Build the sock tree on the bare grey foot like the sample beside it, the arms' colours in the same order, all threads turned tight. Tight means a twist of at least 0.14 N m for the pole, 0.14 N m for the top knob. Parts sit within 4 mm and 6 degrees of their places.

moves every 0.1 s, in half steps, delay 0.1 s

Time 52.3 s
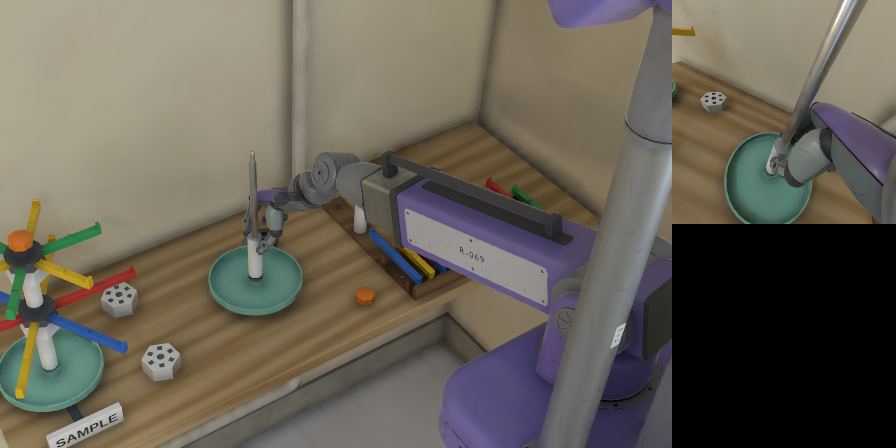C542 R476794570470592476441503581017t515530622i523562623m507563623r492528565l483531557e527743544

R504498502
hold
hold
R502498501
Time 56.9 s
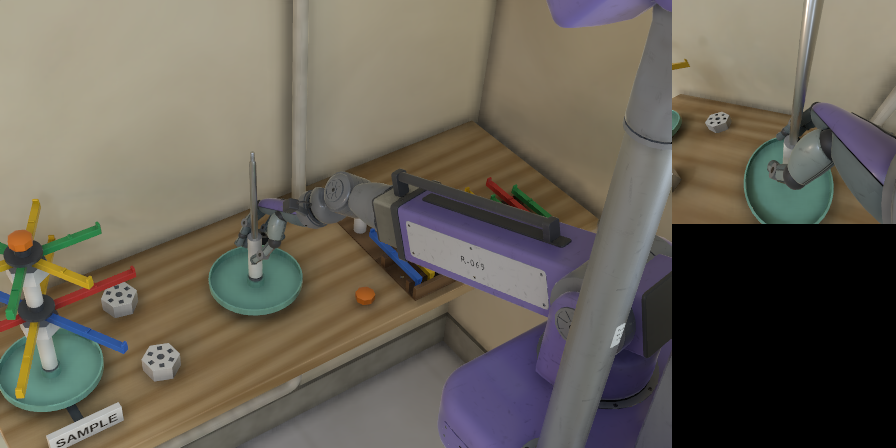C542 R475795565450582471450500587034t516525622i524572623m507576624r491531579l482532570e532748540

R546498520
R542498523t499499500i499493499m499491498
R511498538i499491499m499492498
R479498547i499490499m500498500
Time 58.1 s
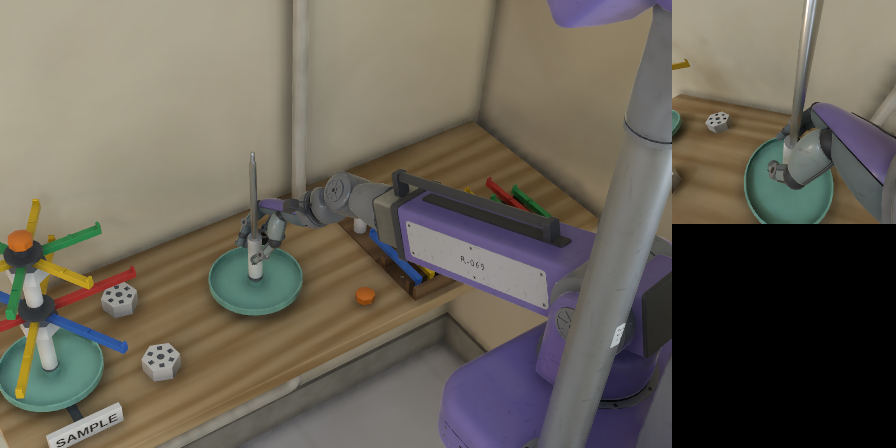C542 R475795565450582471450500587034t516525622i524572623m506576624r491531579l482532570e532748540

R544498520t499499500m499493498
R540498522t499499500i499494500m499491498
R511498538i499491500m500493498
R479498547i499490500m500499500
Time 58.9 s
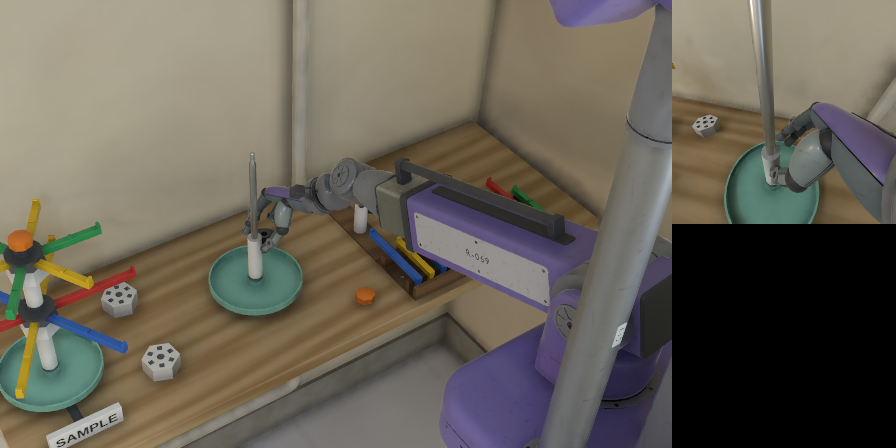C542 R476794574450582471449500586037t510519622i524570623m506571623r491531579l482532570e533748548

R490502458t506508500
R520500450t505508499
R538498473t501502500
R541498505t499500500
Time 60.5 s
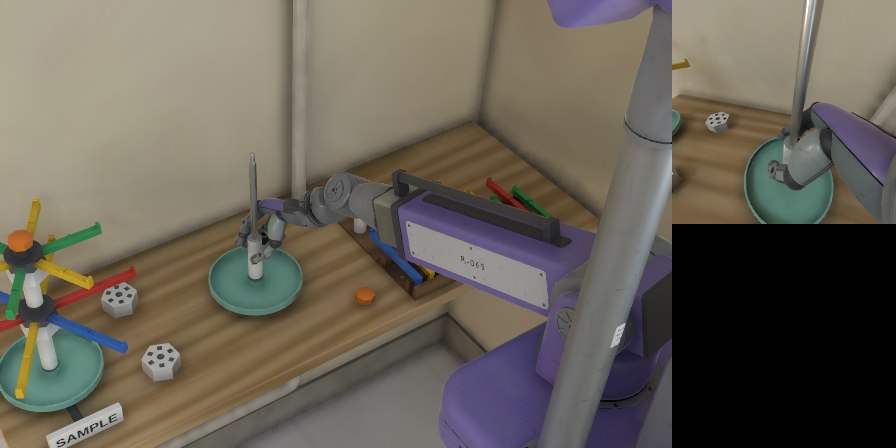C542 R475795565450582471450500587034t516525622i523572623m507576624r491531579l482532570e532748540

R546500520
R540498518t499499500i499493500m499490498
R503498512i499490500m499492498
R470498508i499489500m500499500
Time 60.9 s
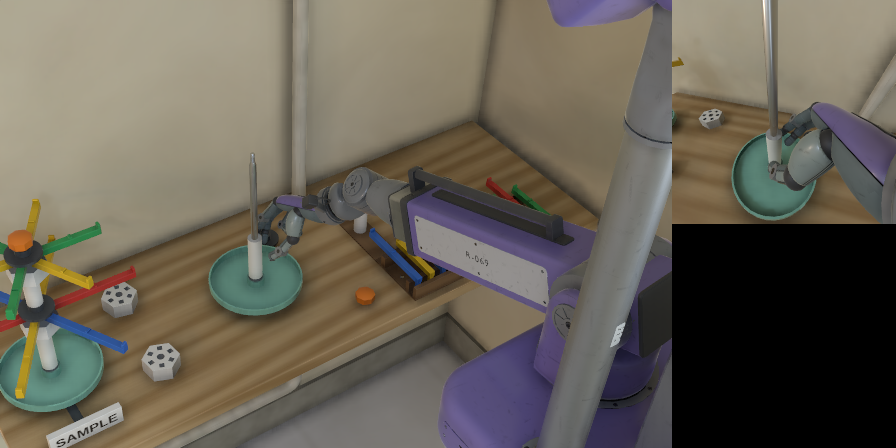C542 R482795569450582471450500586036t515523622i524578623m506571623r491531579l482532570e538748542

R472498505i499491499
R488498501i500494499
Ri500501500
Ri500503500m500501500
Ri500504500
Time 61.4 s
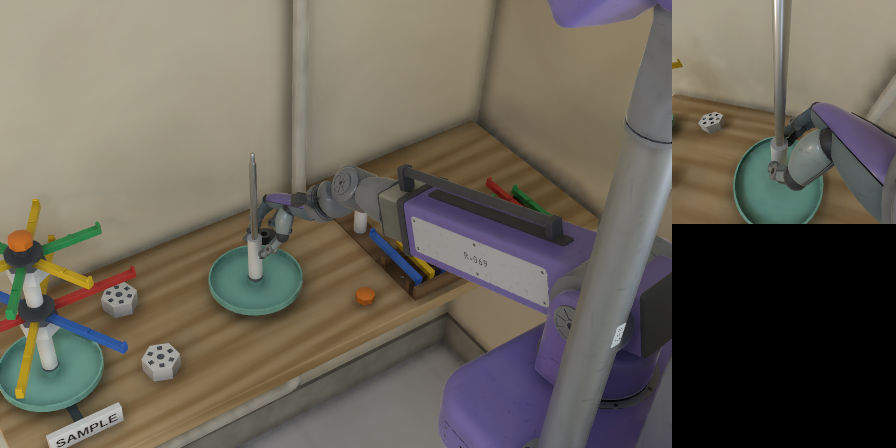C542 R477795570450582471450500586031t515524622i523568623m506571623r491531579l482532570e534748543

hold
hold
R503500503
R509500524
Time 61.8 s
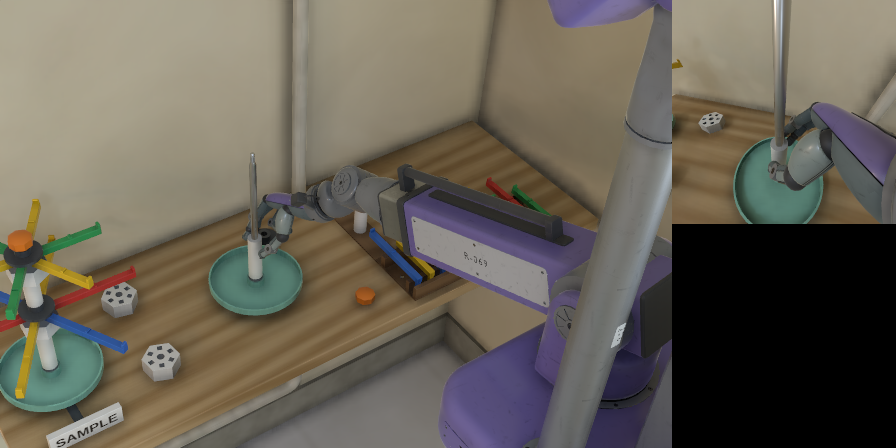C542 R477795570450582471450500586033t515524622i523572623m506572623r491531579l482532570e534748543

R511498538
R497498521
R478498495
R467498481
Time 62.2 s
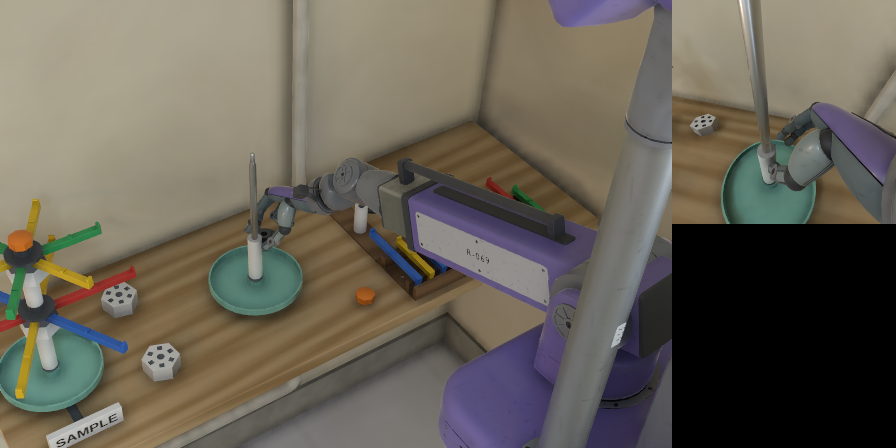C542 R477795574450582471450500586034t513523622i523572623m506572623r491531579l482532570e534748548

R465500476t504502500
R487500461t506507500
R518500449t505508499
R535498470t501503500
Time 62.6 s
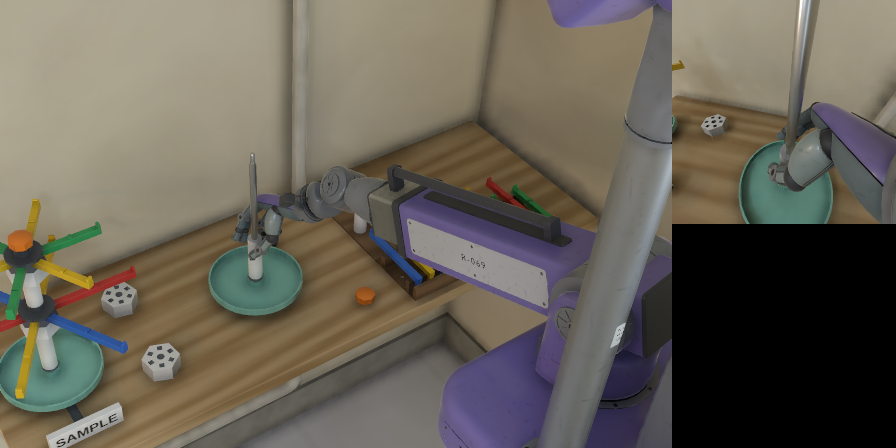C542 R473795568450582471450500586034t515523622i523572623m506572623r491531579l482532570e530748544

R540498503t499500500
R544500520m499493498
R543498521i499494500m499490498
R514498537i499491500m500492498
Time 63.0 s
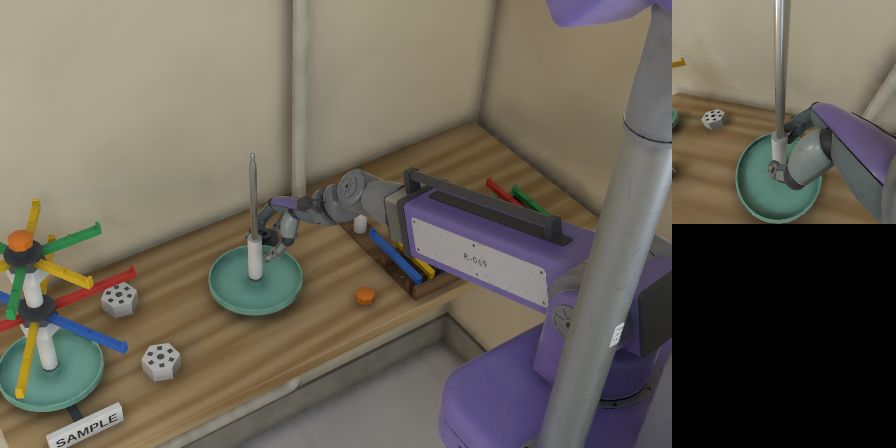C542 R480795568450582471450500586037t515524622i525579623m506574623r491531579l482532570e537748541

R481498548i499489500m500498500
R465500528i500496500m500501501
R465498495i500501500m500502501
R467496481
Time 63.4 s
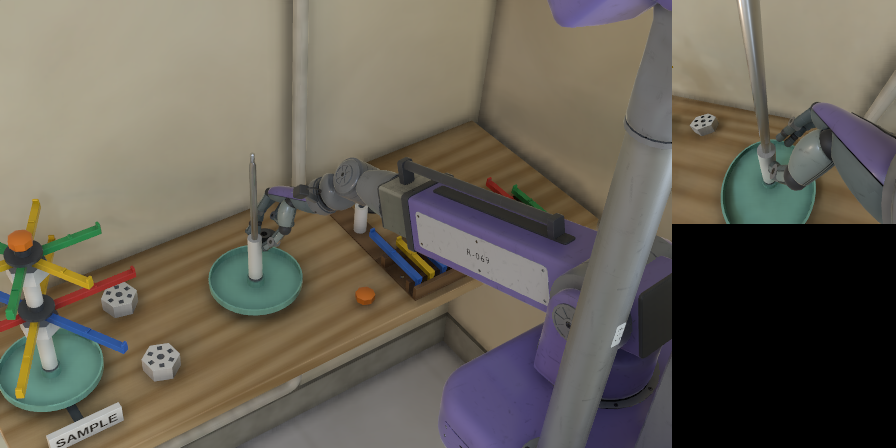C542 R477795575450582471450500586032t512523622i524569623m506570623r491531579l482532570e534748548

R467500476t505502500m500501500
R489502462t507506500
R517500448t505508500
R535496470t501503500
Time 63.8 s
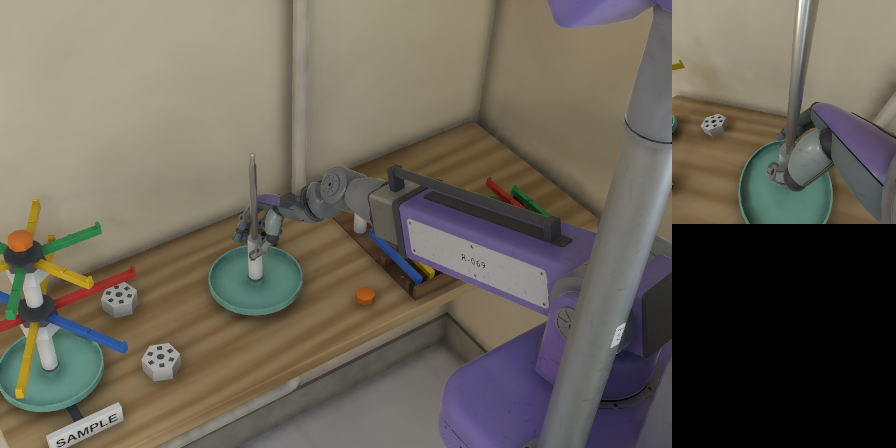C542 R473795568450582471450500586033t516523622i524571623m506572623r491531579l482532570e530748543

R540498505t499500500
R546500520m499493499
R545498522i499493499m499490498
R515498535i498491499m500492498
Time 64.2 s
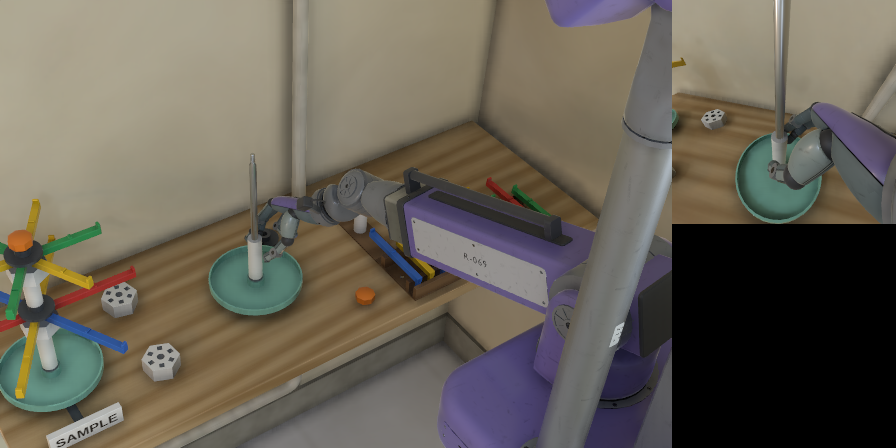C542 R481795568450582471450500586037t515524622i525579623m506574624r491531579l482532570e537748541

R481498548i498489499m500499499
R465500528i499496500
R466498498i500501500m500502501
R467496481
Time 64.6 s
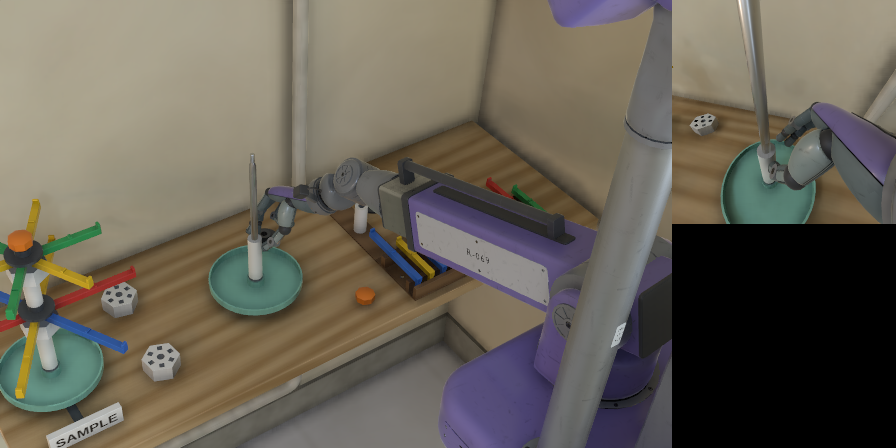C542 R477795575450582471449500586032t513523622i523569623m506571622r491531579l482532570e534748548

R467500476
R487502461t506506500
R517500448t505508499
R535496470t501503500
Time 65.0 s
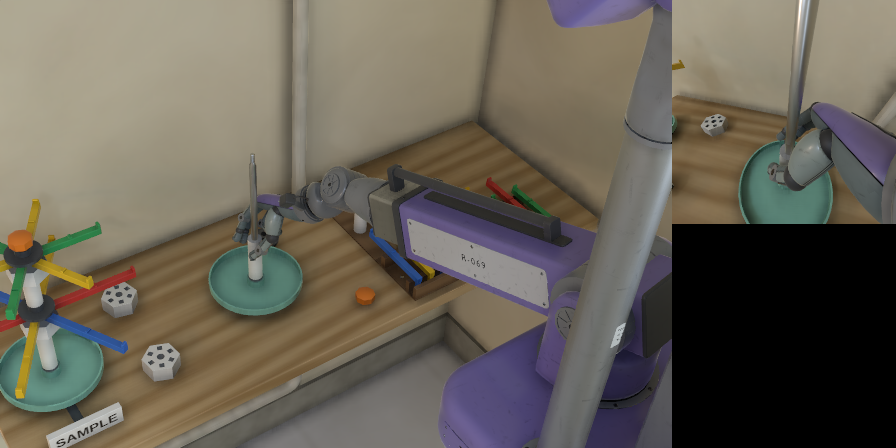C542 R473795568450582471450500586033t515523622i523571623m506571623r491531579l482532570e530748543

R540498503t499500500
R546500520t499499500m499493498
R545498522i499494500m499490497
R514498537i499491500m499492498
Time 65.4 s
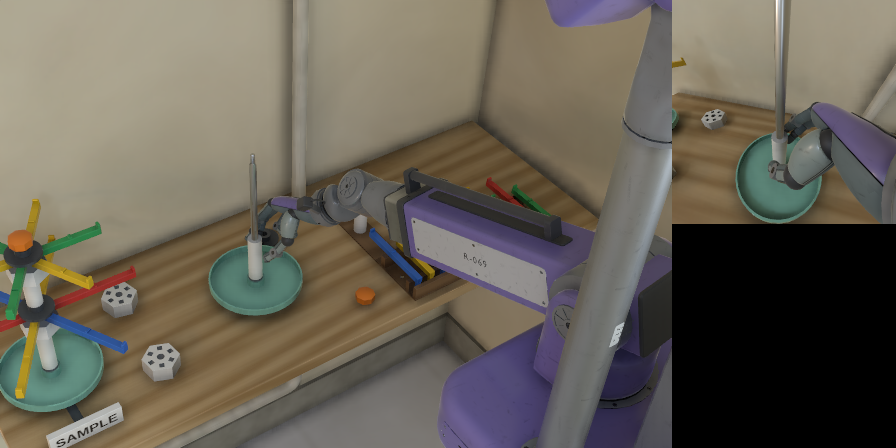C542 R481795568450582471450500586038t515524622i525579623m506574623r491531579l482532570e537748541

R481498548i499490500m500498500
R465500528i500496500m500501501
R466498498i500501500
R467496481m500502500
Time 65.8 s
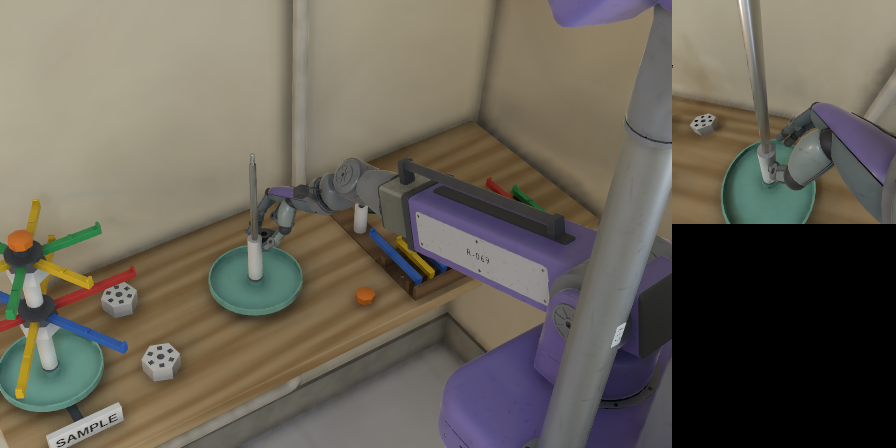C542 R477795574450582471450500586032t513523622i524569623m506570623r491531579l482532570e534748548

R467500476
R484502458t510503501
R515500447t509507500
R535498470t503503500
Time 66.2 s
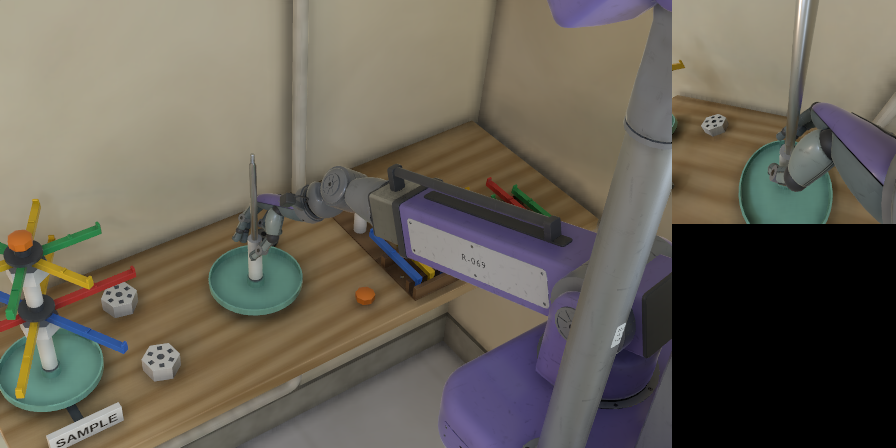C542 R473795568450582471450500586034t515522622i524571623m506572623r491531579l482532570e530748543

R540498503t499501500
R545500522t498500500m499492499
R548498526i498494499m499489498
R518498539i498491499m500490498
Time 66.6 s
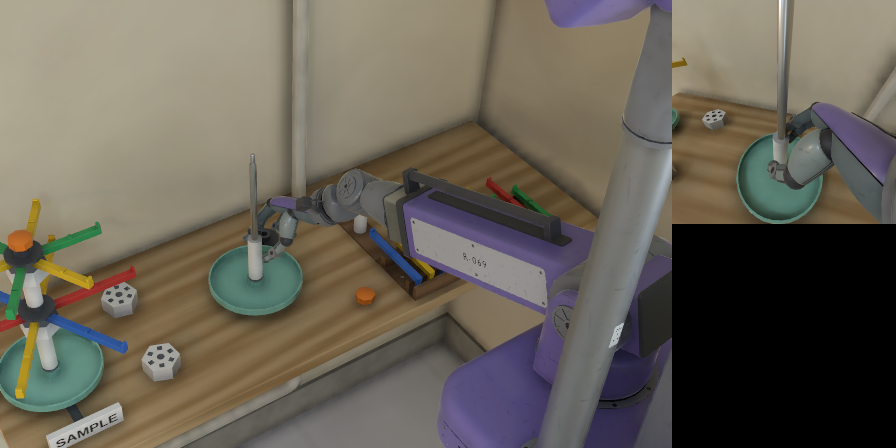C542 R480795568450582471449500586038t516524622i525579623m506574624r491531579l482532570e536748541

R481498546500502500500i498490499m500498499
R465500528i499496500m500502500
R467500496i500500501
R467498481i501502501
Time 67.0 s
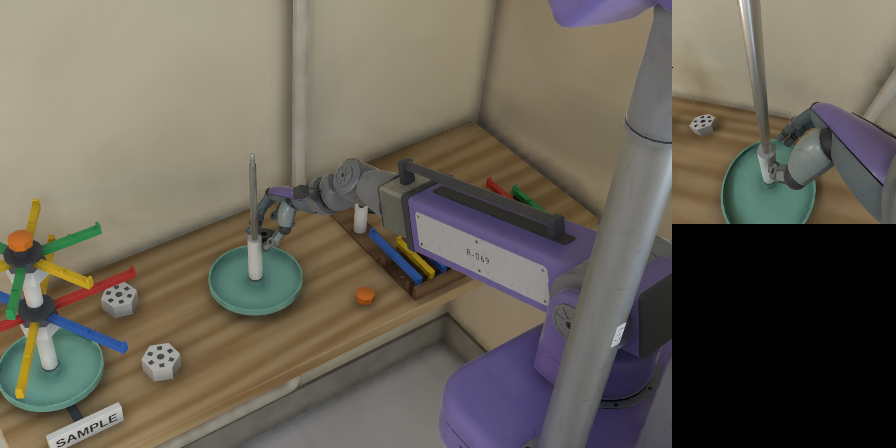C542 R477795575450582471450500587032t513523622i523569623m506570622r491531579l482532570e534748548

R467498476i501502500
R487500461t508505500
R517500448t506507499
R536498468t502503500
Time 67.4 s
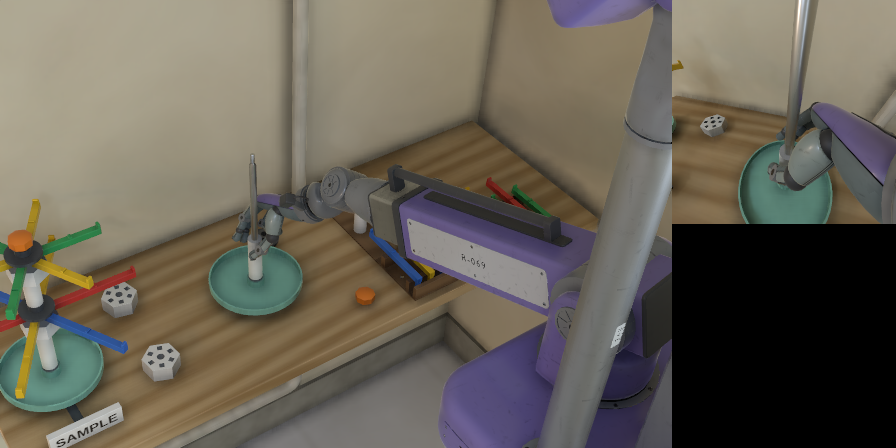C542 R473795568450582472450500587033t515523622i524571623m506571622r491531579l482532570e530748543

R540498503t499500500
R545500522m499492499
R545498522i497494500m498489498
R505498513i497491499m499490498
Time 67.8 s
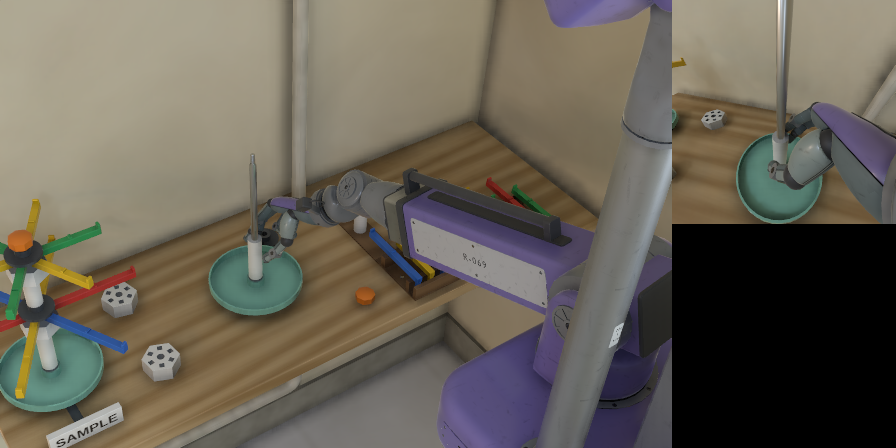C542 R480795568450582471450500587038t515524622i526580623m506574623r491531579l482532570e536748541

R465498509i497489499m500498499
R463500505i499491499m500501500
Rm500503501
Ri501501500
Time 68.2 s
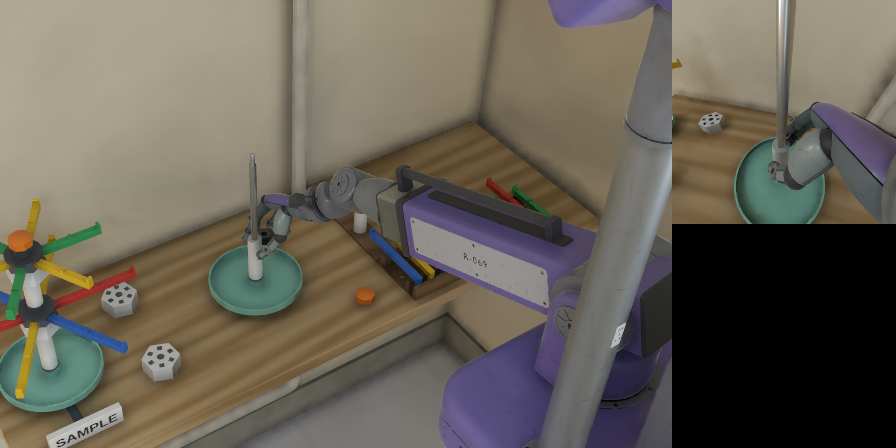C542 R476795570450582471450500587031t515524622i522568622m506570622r491531579l482532570e533748543

Ri501503501
Ri501504501
hold
Rt500502500i500497500m500498500
Rt500506500i500493500m500495500
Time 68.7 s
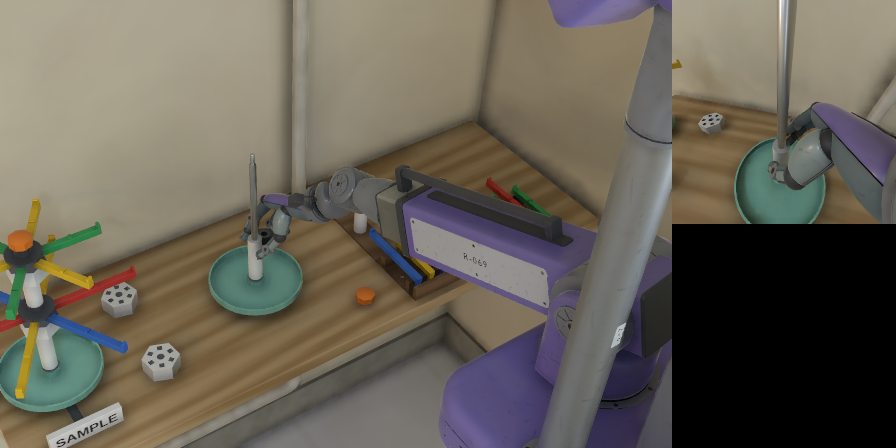C542 R476795570450582472450500587033t515524622i524571623m506572623r491531579l482532570e533748543

Ri500491500m500494500
Rt500505500i500492499m500495500
Rt500505500i500496500m500494500
Rt500500499i500499500m500494500
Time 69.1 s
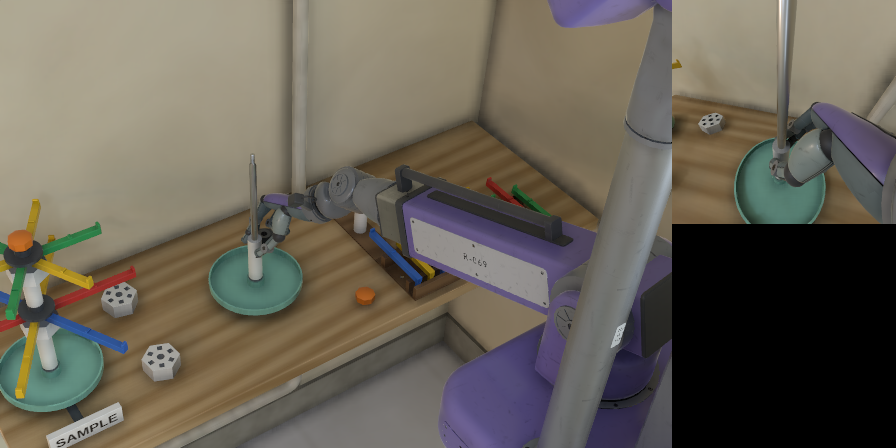C542 R476795570450582472450500587021t515528622i524564623m506566623r491531579l482532570e533748543

Rt501508497i499495499m500496498r500500499
Rt502523491i498487497m500490495r500499496l501500498
Rt504535483i497480494m499483491l501499496
Rt505538480i497479493m499481490r500499496l502499496
R503498499500504500500t505538480i496479493m499480491r500499496l502499496
R503500499500522500500i496480493m500481491r500499496l502500496
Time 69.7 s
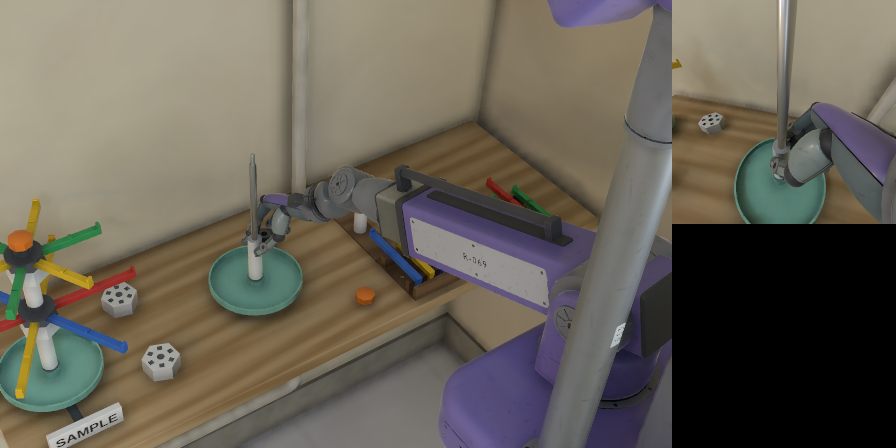C542 R476795570450582471450500587017t515530622i524561623m505563622r492530575l483531566e533748543

R503500499500544500500r500499496l501499496
R503502497500554500500r500499496l501499496
R502500496502554501500r500499496l500499496
R501500498502542501500
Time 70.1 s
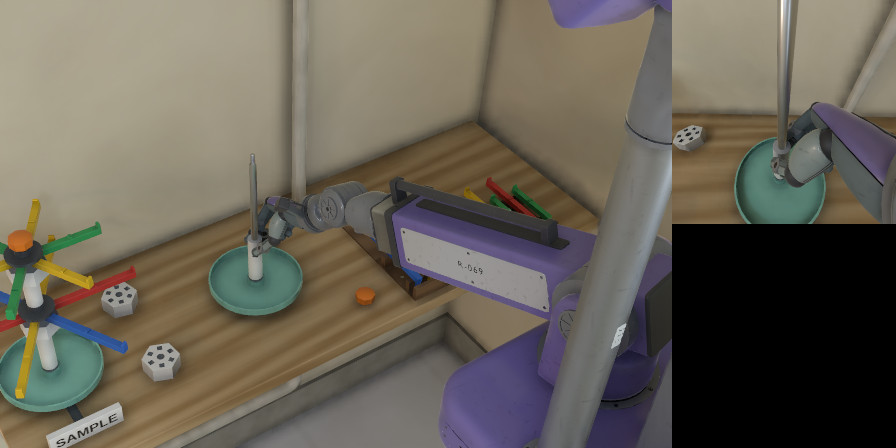C542 R476795570444582487478501598017t514530622i522562623m506563623r492529571l484530561e531748535

R500500500502530501500r500499496
R502502501502522501500r500499496l500501499
R502500501502520501500
R502498501500498500500
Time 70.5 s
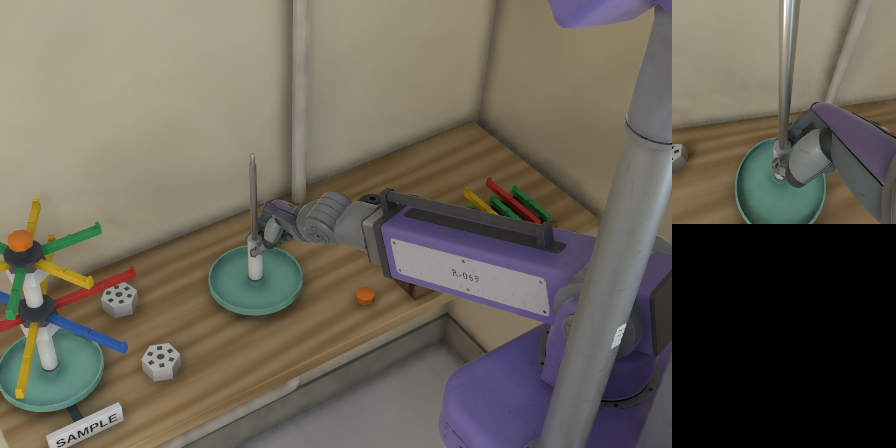C542 R476795570443582498498501600017t512531621i522562623m506564623r492528567l483530558e527748528

Rt510537480i498479493r500500497l500501499
Rt510536481m499479489
hold
hold
R502498501501502503500t508532485i496482494m500482492r500501499
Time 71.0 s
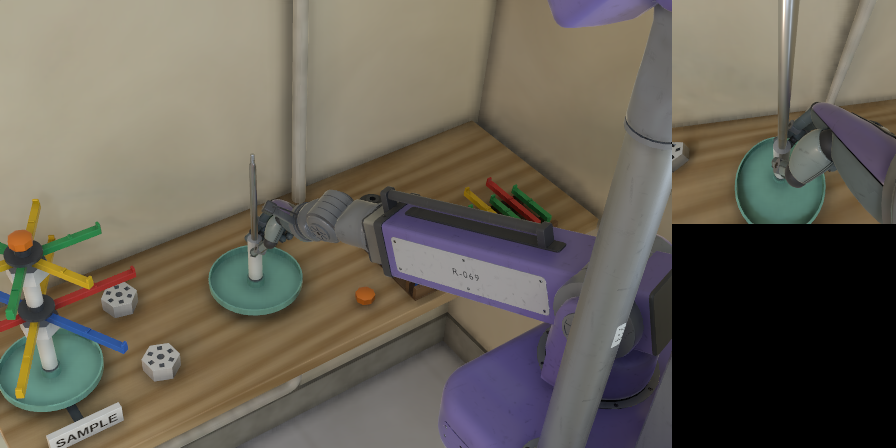C542 R476795570443582496495501600017t513531621i525562623m505564623r492528565l483531556e527747529

Rt503514495i498493498m500492497r500500499
Rt500499500i500501500m499500500r500500501
Rm499501500r500499500
hold
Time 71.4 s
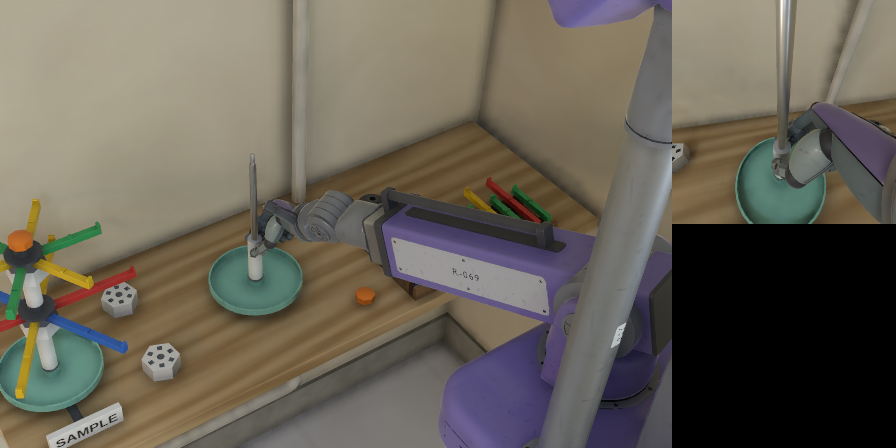C542 R476795570442582496495501600020t512529621i525563623m505565623r492528565l483531556e527748528

Rt501500499i500501500m500501499
Rt501499499i500502500m500502499
R504500502500498500500t501495500i500507500m500506500r500501502l500500502
R512498508500480500500t502491500i500509500m500508500r499502506l500499506
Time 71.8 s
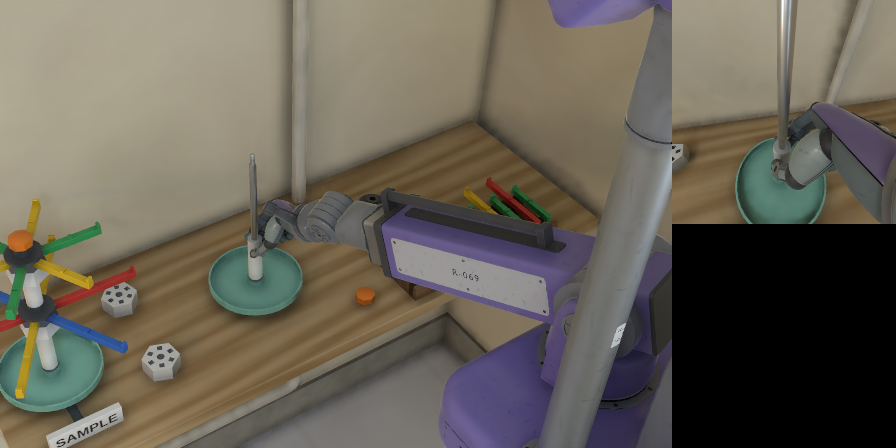C542 R476795570442582497496501600023t513528621i525565623m505567623r492527565l483531556e527748528

R524494515501462498500t502491501i499510500m501510500r500502507l499500510
R531486518501450498500t501491501i499510500m501511500r500501506l500500506
R535480516500446500500t501491501i499511500m501511500l500500506
R528466510501448503500t500490500i500510500m500510500r500501503l500500505
